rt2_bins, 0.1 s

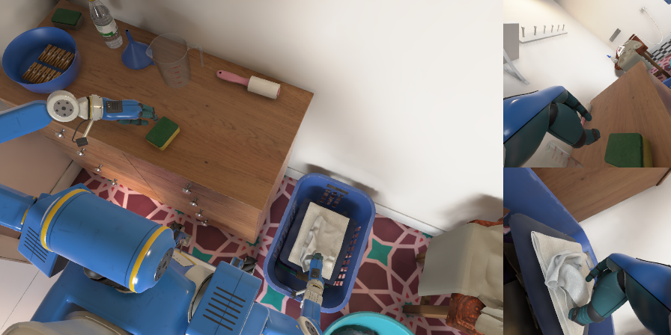R 377 -486 264, 43 -26 -86, 88 35 33, 39, tips 15 9 125, 15 83 125, 6 43 74. L 431 199 929, 36 -29 -89, -44 79 -43, 10, tips 15 -29 124, 15 -65 125, 6 -43 74. Base. Camera 104 -253 1791, 34 14 -93, 41 -91 2

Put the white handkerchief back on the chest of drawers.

0 128 129 129 127 133 126 176 128 127 128 128 128 128 128 128 128 128 128 128 128 128 128 228 128 128 128 128 128 128 128 128 128 128 128 128
